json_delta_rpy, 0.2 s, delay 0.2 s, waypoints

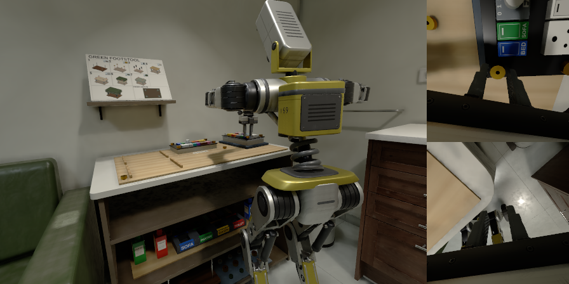R 407 -272 927, 0 0 -100, -19 -98 0, 31. L 516 -3 895, 9 2 -100, 13 -99 0, 31. Base. Camera -634 421 1075, 97 -17 -18, -18 -98 -4

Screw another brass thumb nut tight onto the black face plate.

{"right": {"position": {"x": -0.1, "y": 0.4, "z": 0.3}}, "left": {"position": {"x": -0.5, "y": -0.7, "z": 0.8}, "rotation": {"roll": -0.9, "pitch": 5.4, "yaw": 0.0}}}
